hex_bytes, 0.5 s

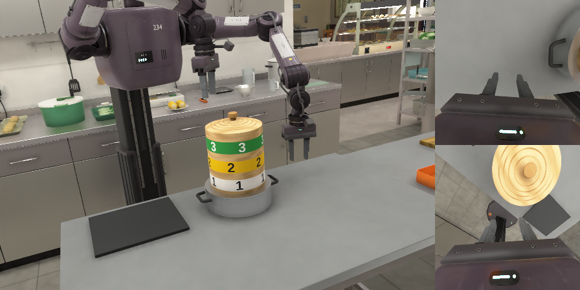R -47 221 1167, 0 100 0, -38 0 -92, 50. L 250 480 1187, 0 100 0, -99 0 -11, 40. Base. Camera 584, -3 33 94, 100 8 0

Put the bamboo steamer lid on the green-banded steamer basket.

71677C82C8008008008B4800800800800800800A21800800800
